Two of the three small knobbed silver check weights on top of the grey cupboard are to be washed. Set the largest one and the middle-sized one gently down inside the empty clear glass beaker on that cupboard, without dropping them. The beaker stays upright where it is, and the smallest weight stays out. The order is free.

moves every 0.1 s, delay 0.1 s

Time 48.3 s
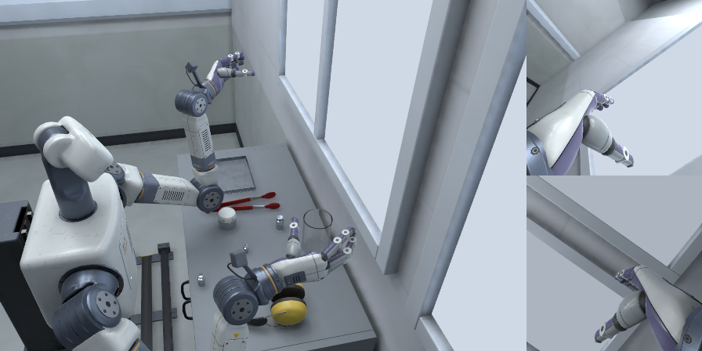C536 R529652413541483590589488457096t515488623i521606624m504606625r487607622l472604602e469739349 L488631572595486529530510405096t515512623i521394624m504394625r487393622l472396602e454724531

hold
R500498500 L500498500
R500492500e500492500 L500492500e500492500
R500484500e500483500 L500483500e500483500
R500476500e501477500 L500476500e501476500
R499473500e504474501 L499473500e502473501
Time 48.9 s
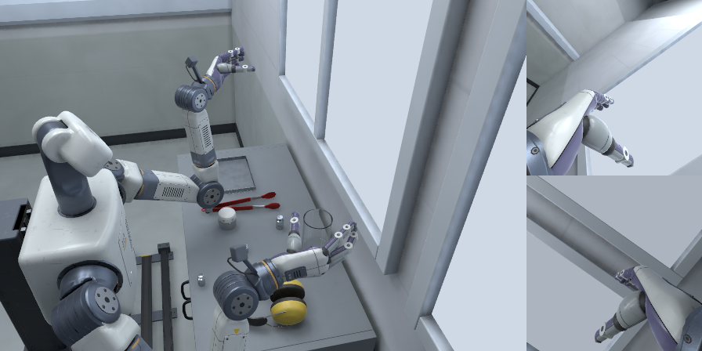C536 R530647413541483590589488457096t515488623i521606624m504606625r487607622l472604602e470735349 L488626572595486529530510405096t515512623i521394624m504394625r487393622l472396602e454721531

R500474500e504475501 L500474500e502474501
R500478500e501478500 L501478500e501477500
R501480500e499480500 L501481500e499480500
R500479500e500478500 L500479500e500479500
R500479500e499479500 L499479500e500479500
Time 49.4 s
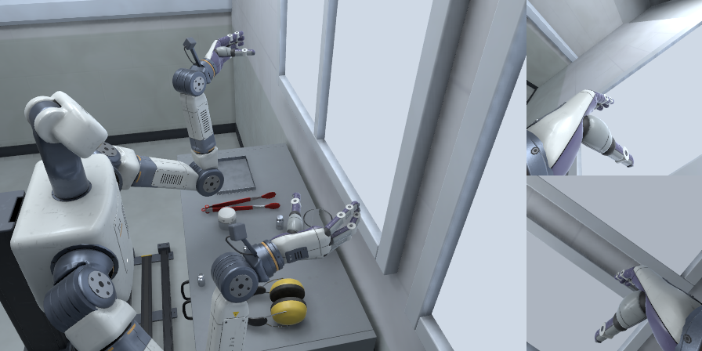C536 R530635413541483590589488457096t515488623i521606624m504606625r487607622l472604602e471723349 L488614572595486529530510405096t515512623i521394624m504394625r487393622l472396602e455708531

R499479500e499479500 L499479500e500479499
R500483500e495482499 L500483500e497484499
R500490500e494489499 L500490500e496490499
hold
L500500500
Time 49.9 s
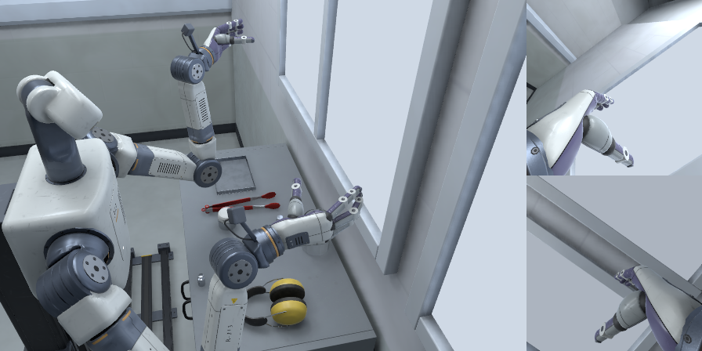C536 R529627412541483590589488457096t515488623i521606624m504606625r487607622l472604602e469714349 L488606572595486529530510405096t515512623i521394624m504394625r487393622l472396602e454699531

L501500500
hold
hold
hold
Li499500500m500508500r500503501
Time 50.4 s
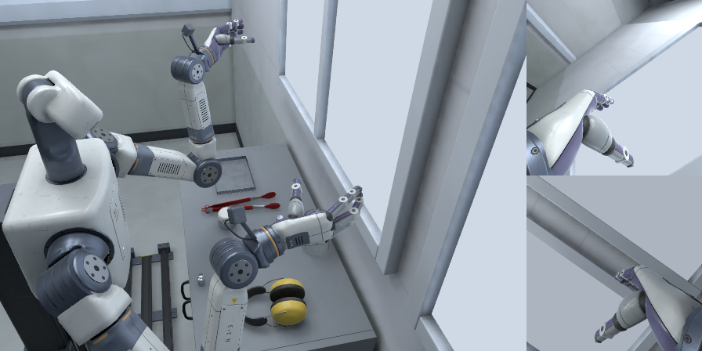C536 R529627413541483590589488457096t515488623i521606624m504606625r487607622l472604602e469714349 L488606572595486529530510405096t515512623i521394624m504394625r487393622l472396602e454699531

Li497500500m500530494r500525500l501510505
Li495500500m501553474r501555484l504540505
Li495500500m502552453r502559458l507562484
R500500500 Lm502531457r502539446l506552457
Ll503525456
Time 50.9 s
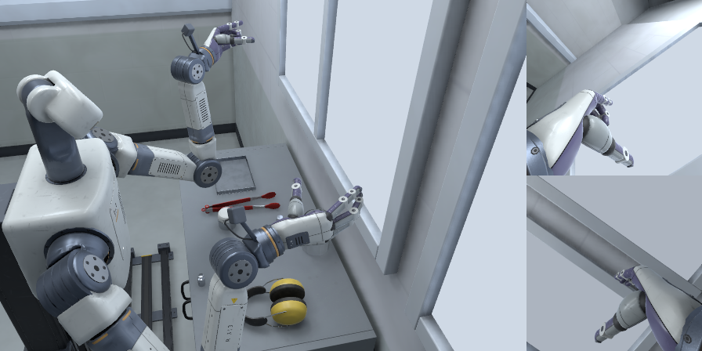C536 R530627413541483590589488457096t515488623i521606624m504606625r487607622l472604602e469714349 L488606572595486529530510405073t515512623i516395624m505453590r489455594l477449599e454699531

Lr501502484l500503472
Lm500500498r501500496l500500493
Ll501500498
Ll501500498
Ll501500498 B500496500
B500486500
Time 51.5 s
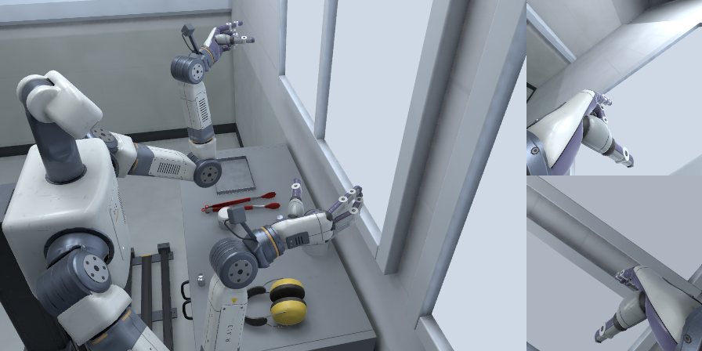C536 R529627413541483590589488457096t515488623i521606624m504606625r487607622l472604602e469714349 L488606572595486529530510405072t515512623i515395624m506457575r491460567l479461561e454699531

Ll500500499 B500474500
B499463500
B499454499
B500446499
B499439500
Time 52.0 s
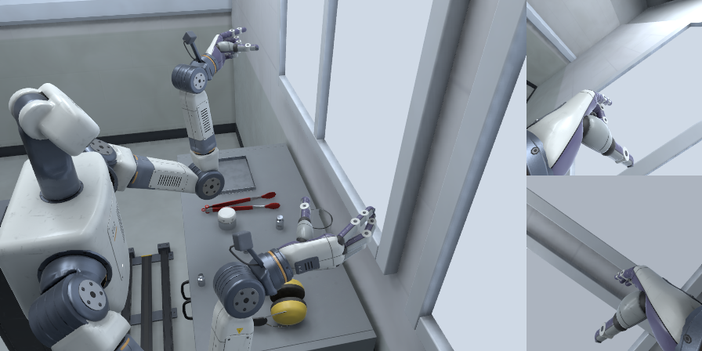C536 R533627395541483590589488457096t515488623i521606624m504606625r487607622l472604602e472714334 L491606554595486528530510405072t515512623i515395624m506457575r491460566l479461560e457699516

B499435500
B499434500
B499434499
B499436499
B499440500
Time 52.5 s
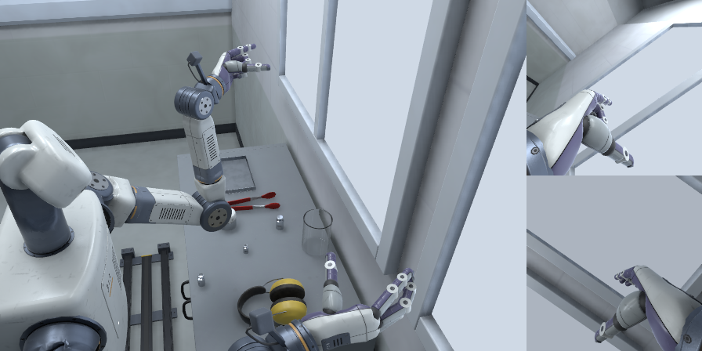C536 R540627360541483589589488457096t515488623i521606624m504606625r487607622l472604602e479714300 L499606519595486528530510405072t515512623i515395624m506457575r491460566l479461560e464699482

B500447500
B500456500
B499465500
B500476500
B500487500
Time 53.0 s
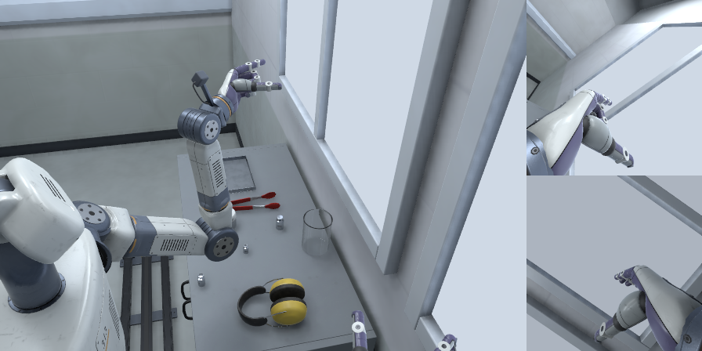C536 R545627335541482589589488457096t515488623i521606624m504606625r487607622l472604602e484714273 L504606494595486529530510405072t515512623i515395624m506457575r491460566l479461560e469699455

hold
hold
hold
hold
hold
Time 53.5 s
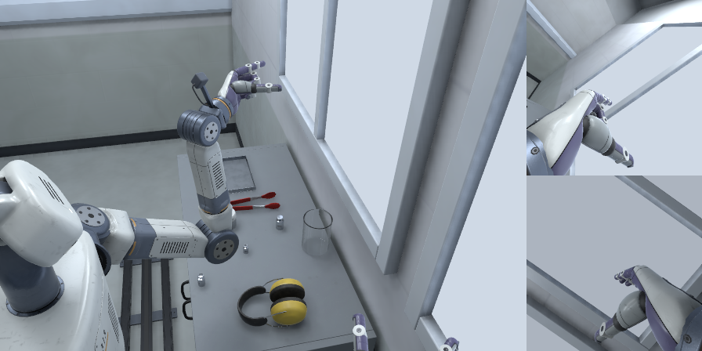C536 R545627335541483590589488457096t515488623i521606624m504606625r487607622l472604602e485714270 L504606494595486529530509405072t515512623i515395624m506457575r491460566l479461560e470699452

hold
hold
hold
hold
hold
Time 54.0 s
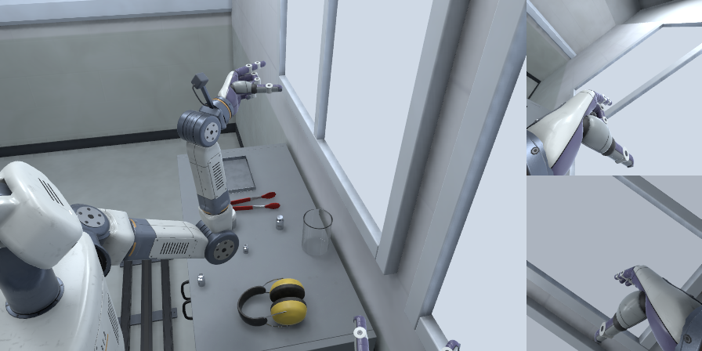C536 R545627334541483590589488457096t515488623i521606624m504606625r487607622l472604602e485714270 L504606493595486529530510405072t515512623i515395624m506457575r491460566l479461560e470699452

hold
hold
hold
hold
hold
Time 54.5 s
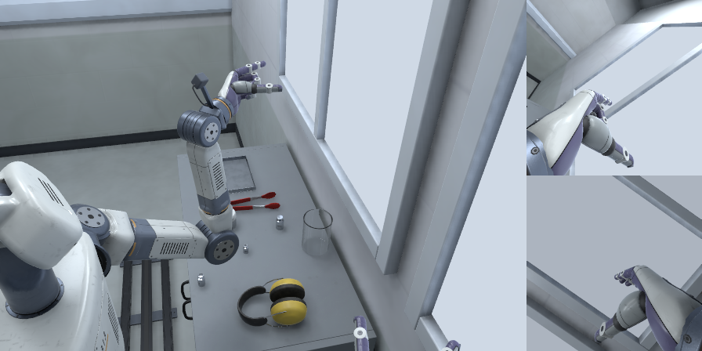C536 R545627334541483589589488457096t515488623i521606624m504606625r487607622l472604602e485714270 L504606493595486528530510405072t515512623i515395624m506457575r491460566l479461560e470699452

hold
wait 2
L497512506499500502500t500489502i500517502
L495525512499500504500
L492538519498500507500t500487501i500515501
L490544523497500509500t500490500i500510500e472528504
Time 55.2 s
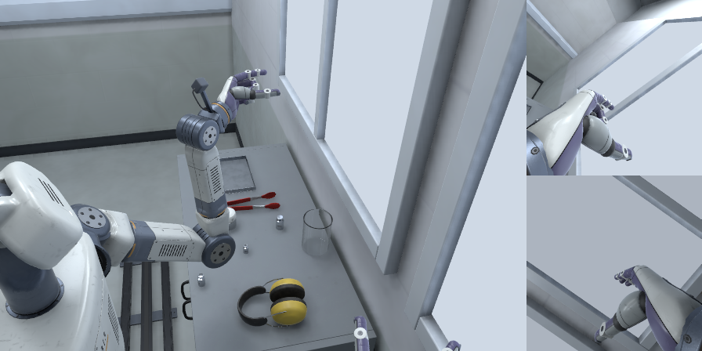C536 R545627334541483589589488457096t515488623i521606624m504606625r487607622l472604602e485714270 L503613496595490529530510405054t515502625i515410626m506457575r491460566l479461560e467703452

L489548525496500510500t500491500i500504500e469528505
L489549525496500511500t500491500i500504500
L490549524496501512500t500498500i500504500m500500499r499500499
L490549524495501513500t500488499i501515498m500500497r500500498l500499498
L490549525495500514500t500498500i500500499m500500499r499500500l500499500
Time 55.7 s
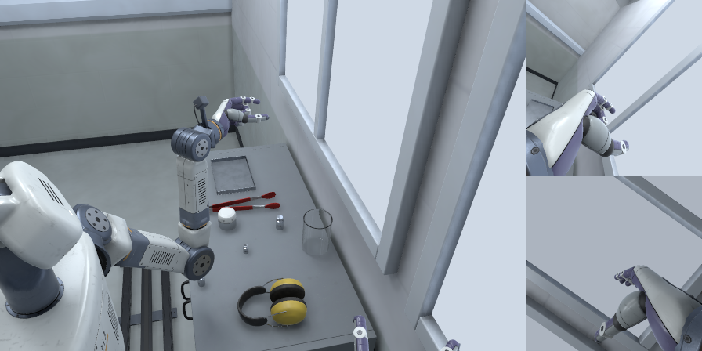C536 R545627334541483590589488457096t515488623i521606624m504606625r487607622l472604602e485714270 L498638509596509528527509404039t515491625i515419626m506456574r490460566l479461559e453717453

L489549525495500514500t500500499i500498500m500500501e470516503
L490549525495500514500t500503500i500492501r500500501l500500501e470514504
L490549525495500515500i500497501
L490548525495500515500
L490548525495500515500
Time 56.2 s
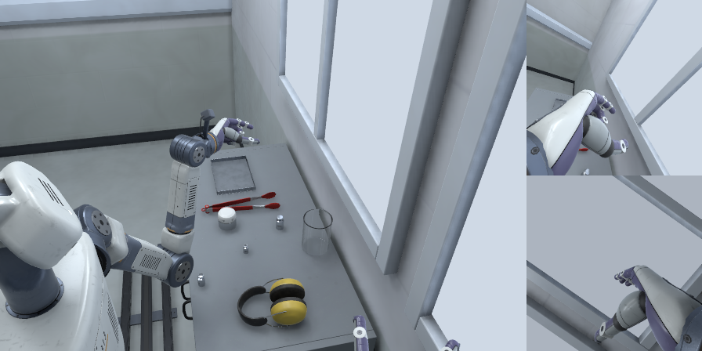C536 R545627334541483590589488457096t515488623i521606624m504606625r487607622l472604602e485714270 L492664521590535525525507403037t515489624i515418626m506456574r490460566l478461559e438725454

L491549525495500515500
L491549525495501516500e476505504
L490549525495501515500e477503506
L490549525495500515500e480502505
L491549525495500514500e483501504
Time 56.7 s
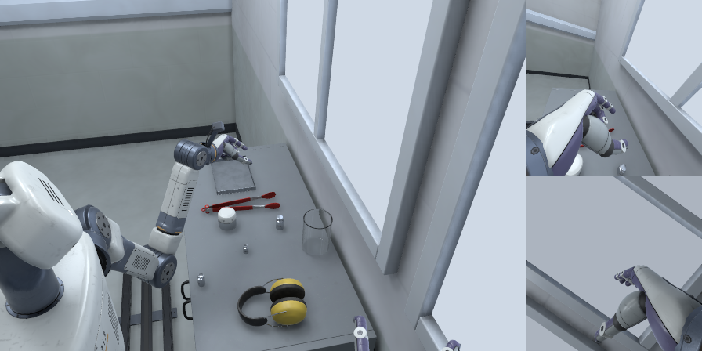C536 R545627334541483590589488457096t515488623i521606624m504606625r487607622l472604602e485714270 L487691534578560520522505402037t515489625i515418626m506456574r490460566l478461559e426728456

L491549525495500514500e485500505
L491550525495500513500e486500505
L491549525496500513500e488499506
L491549525497500512500e490498506
L491550525497500511500e492497506
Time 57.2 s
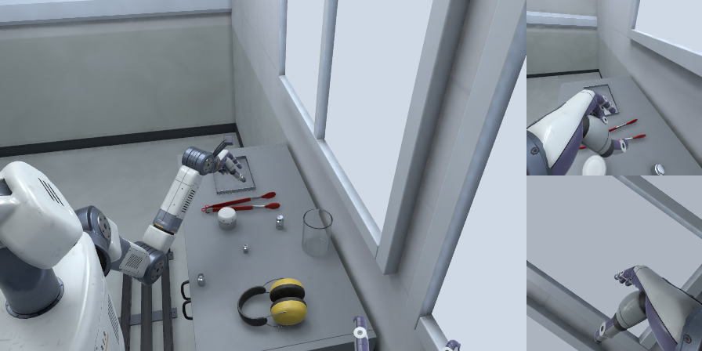C536 R545627334541483590589488457096t515488623i521606624m504606625r487607622l472604602e485714270 L482717547561578514520502402037t515489625i515418626m506456574r490460566l478461559e419728459

L491548524497500510500e493496506
L491545522497500509500e495496507
L492539518498499506500
L494530515
L497517508500500501500
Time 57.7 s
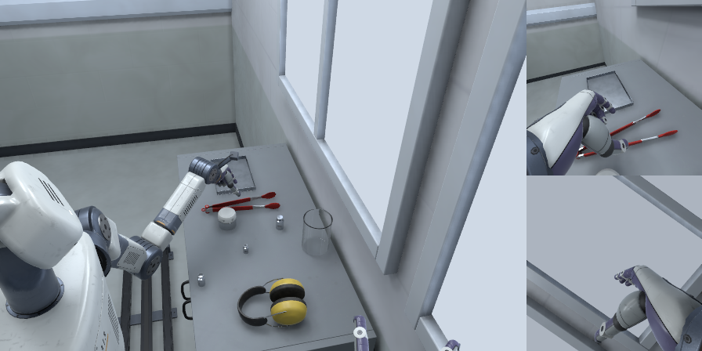C536 R545627334541483590589488457096t515488623i521606624m504606625r487607622l472604602e485714270 L477740558549586510520500402037t515489625i515418626m506456574r490460566l478461559e416726462

hold
L500500500
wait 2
L502506499t500497500i500502500
L503513497t500491499i500507499m500500498r500500498l501500499
L504521495t500496500i500502500m500500499r500499500l501500500
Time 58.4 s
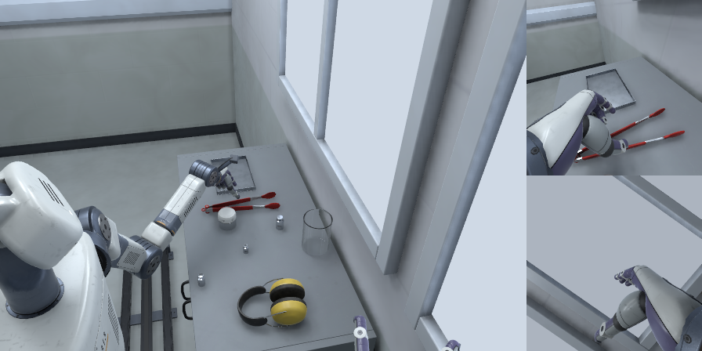C536 R545627334541483589589488457096t515488623i521606624m504606625r487607622l472604602e485714270 L477743559549587510520500402036t515488625i515418626m506456574r490460566l478461559e415726462

L504525495t500501500m500500501
L503526497i500497500m500500501r500500501l500500501
L501525499
L500520500
L500515500
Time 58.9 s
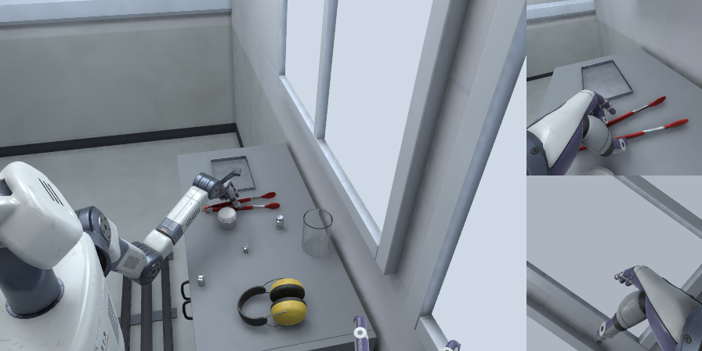C536 R545627334541483589589488457096t515488623i521606624m504606625r487607622l472604602e485714270 L478755557549587510520500402033t515486624i515420626m506456574r490460566l479461560e416728459

L500508499
hold
hold
L500502500
hold
Lt500494500i500505500
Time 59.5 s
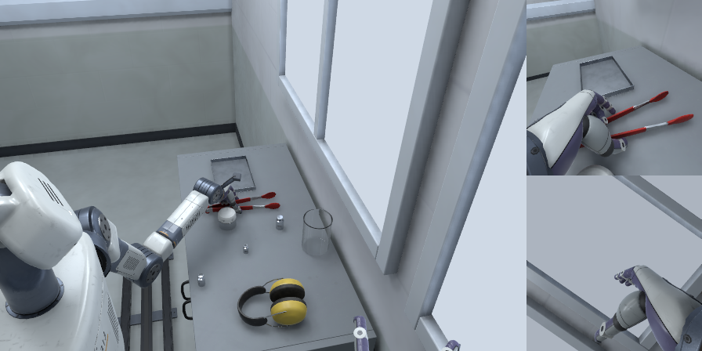C536 R545627334541483589589488457096t515488623i521606624m504606625r487607622l472604602e485714270 L478759557549587510520500402034t515487624i515419625m506456574r490460566l479461560e416729458

hold
Li500505500
Lt500501500i500505500
Lt500501500i500505500
Li500505500
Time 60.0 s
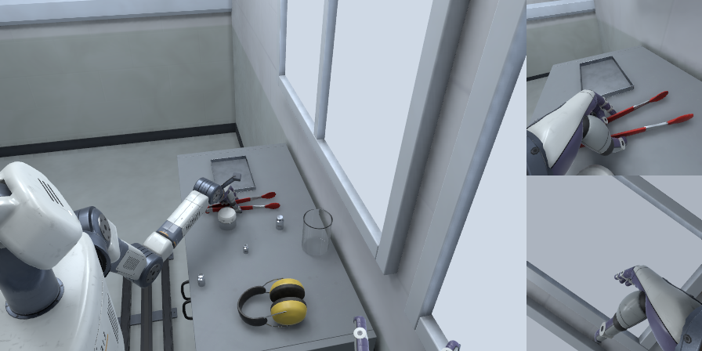C536 R545627334541483589589488457096t515488623i521606624m504606625r487607622l472604602e485714270 L478759557549587510520500402028t515484625i515426625m506456574r490460566l479461560e416729458

Li500505500
Li500505500
Lt500498500i500501500
Lt500493499i500505499m500500499r500500499l500500499
Lt501490499i501509498m500500497r500500497l500500497
Ll501500497
Lt501490499i501509498m500500497r500500497
